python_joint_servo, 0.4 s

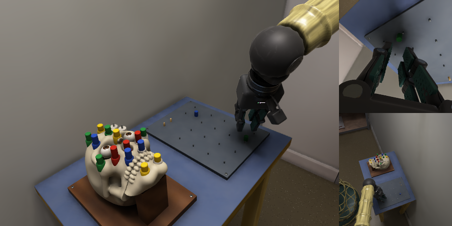R joints 132 44 52 139 -98 -78 125, 558 -192 58, 35 -25 -90, 58 81 0, 23. Torso joints 460. Camera 240 244 414, 71 -46 -54, -57 -82 -5
arm.servo_j([2.296, 0.769, 0.906, 2.426, -1.702, -1.362, 2.178])
arm.gripper.move(0.023)
torso.move(0.460)

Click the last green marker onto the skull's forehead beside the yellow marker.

arm.servo_j([2.293, 0.772, 0.897, 2.428, -1.712, -1.361, 2.180])
